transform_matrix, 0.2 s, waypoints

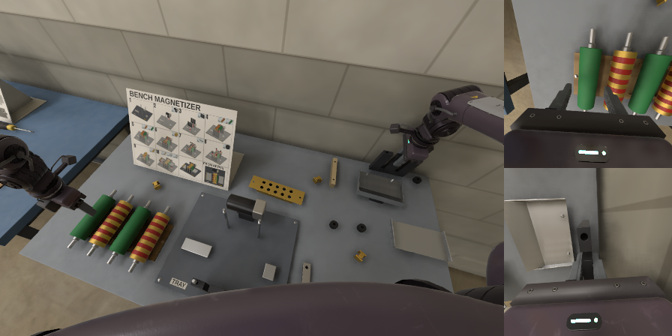R 527 -595 916, 12 -6 -99, 90 -41 13, 16. L 466 488 910, 0 0 -100, -41 -91 0, 62. Base. Camera 130 -10 1510, 58 -7 -81, -12 -99 0
right matrix: 0.416 0.901 0.121 0.527 0.909 -0.412 -0.057 -0.595 -0.001 0.134 -0.991 0.916; gripper: 0.016
left matrix: 0.911 -0.412 0.002 0.466 -0.412 -0.911 0.001 0.488 0.001 -0.002 -1.000 0.910; gripper: 0.062
base: 0.000 0.000 0.000

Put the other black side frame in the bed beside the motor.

right matrix: 0.414 0.902 0.124 0.523 0.910 -0.410 -0.056 -0.581 0.000 0.136 -0.991 0.940; gripper: 0.000
left matrix: 0.911 -0.412 0.003 0.465 -0.412 -0.911 0.002 0.488 0.002 -0.003 -1.000 0.910
